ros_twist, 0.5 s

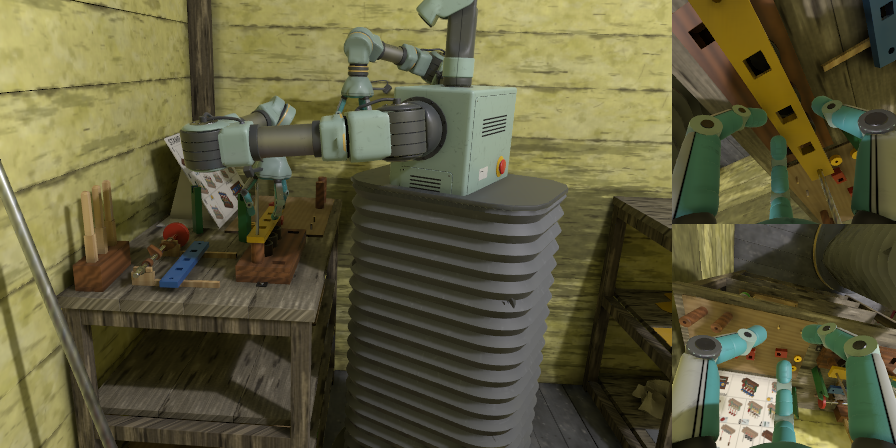R 428 -241 1060, 0 0 -100, -23 97 0, 42, tips 0 -29 146, 26 15 146, -25 15 147. L 424 157 887, 8 4 -100, 83 55 9, 45, tips 0 40 146, 19 -17 143, -19 -18 143. Base. Camera -449 1154 1253, 54 -80 -29, -82 -56 3

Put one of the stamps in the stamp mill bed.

right_twist: {linear: {x: 0.000, y: 0.001, z: 0.000}, angular: {x: 0.00, y: 0.00, z: 0.00}}
right_gripper: {position: 0.042}
right_thumb: {thumb_x: 0.000, thumb_y: 0.000, thumb_z: 0.000}
right_index: {index_x: 0.000, index_y: 0.000, index_z: 0.000}
right_middle: {middle_x: 0.000, middle_y: 0.000, middle_z: 0.000}
left_twist: {linear: {x: 0.117, y: 0.220, z: 0.098}, angular: {x: 0.00, y: -0.15, z: 0.65}}
left_gripper: {position: 0.039}
left_thumb: {thumb_x: 0.000, thumb_y: -0.030, thumb_z: 0.001}
left_index: {index_x: 0.006, index_y: 0.006, index_z: 0.005}
left_middle: {middle_x: 0.009, middle_y: 0.015, middle_z: 0.005}
cmd_vel: {linear: {x: 0.000, y: 0.000}, angular: {z: 0.000}}
